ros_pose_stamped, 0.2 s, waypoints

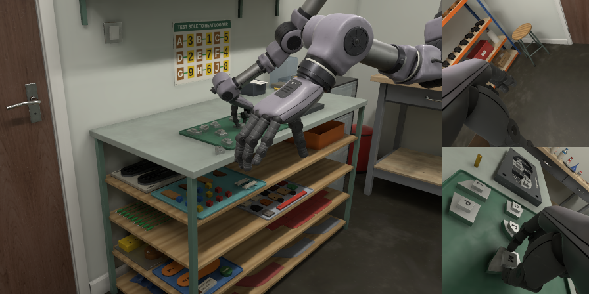R 275 -545 879, -5 -4 -100, -95 -29 6, 14, tips 15 26 125, 22 67 126, 5 44 74, -11 40 66, -27 37 59. L 593 425 1133, 0 0 -100, -100 0 0, 96, tips 15 12 123, 26 -105 124, 5 -106 125, -16 -106 122, -40 -102 103. Base. Camera 881 1010 1389, -29 -89 -35, -95 31 1
right_pose: {position: {x: 0.2747, y: -0.5452, z: 0.8787}, orientation: {x: 0.804, y: -0.593, z: -0.010, w: 0.030}}
right_gripper: {position: 0.0139}
right_thumb: {thumb_x: 0.0148, thumb_y: 0.0263, thumb_z: 0.1248}
right_index: {index_x: 0.0222, index_y: 0.0669, index_z: 0.1259}
right_middle: {middle_x: 0.0050, middle_y: 0.0435, middle_z: 0.0745}
right_ring: {ring_x: -0.0113, ring_y: 0.0398, ring_z: 0.0661}
right_little: {little_x: -0.0270, little_y: 0.0372, little_z: 0.0592}
left_pose: {position: {x: 0.5925, y: 0.4246, z: 1.1328}, orientation: {x: -0.707, y: 0.707, z: 0.000, w: 0.000}}
left_gripper: {position: 0.0960}
left_thumb: {thumb_x: 0.0150, thumb_y: 0.0120, thumb_z: 0.1231}
left_index: {index_x: 0.0259, index_y: -0.1054, index_z: 0.1244}
left_middle: {middle_x: 0.0050, middle_y: -0.1062, middle_z: 0.1253}
left_ring: {ring_x: -0.0161, ring_y: -0.1063, ring_z: 0.1217}
left_little: {little_x: -0.0397, little_y: -0.1020, little_z: 0.1032}
base: {forward: 0.0000, left: 0.0000, turn_left: 0.000}

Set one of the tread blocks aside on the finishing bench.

right_pose: {position: {x: 0.2744, y: -0.5448, z: 0.8791}, orientation: {x: 0.806, y: -0.591, z: -0.013, w: 0.027}}
right_gripper: {position: 0.0000}
right_thumb: {thumb_x: 0.0157, thumb_y: 0.0347, thumb_z: 0.1229}
right_index: {index_x: 0.0216, index_y: 0.0585, index_z: 0.1239}
right_middle: {middle_x: 0.0050, middle_y: 0.0435, middle_z: 0.0724}
right_ring: {ring_x: -0.0113, ring_y: 0.0398, ring_z: 0.0641}
right_little: {little_x: -0.0271, little_y: 0.0376, little_z: 0.0582}
left_pose: {position: {x: 0.5925, y: 0.4247, z: 1.1329}, orientation: {x: -0.707, y: 0.707, z: 0.000, w: 0.000}}
base: {forward: -0.0002, left: -0.0003, turn_left: 0.000}
